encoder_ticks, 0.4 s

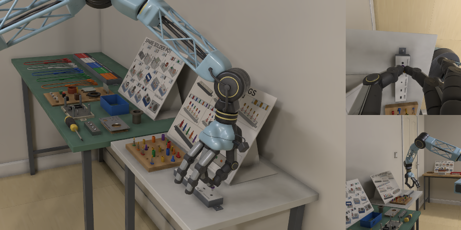R joints -10 61 -42 81 38 60 129, 788 -197 72, -13 -2 -99, -97 -20 13, 0, tips 0 -11 174, 30 94 176, 0 10 177, -30 94 176. Torso joints 527. Camera 367 -1214 676, 26 90 -36, 96 -27 3
1930,2740,1574,2968,2482,2734,3519,0,0,-11,174,30,94,176,0,10,177,-30,94,176,527

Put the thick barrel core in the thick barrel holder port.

1927,2744,1572,2969,2482,2728,3523,0,0,23,151,30,95,176,0,-43,135,-30,95,176,527
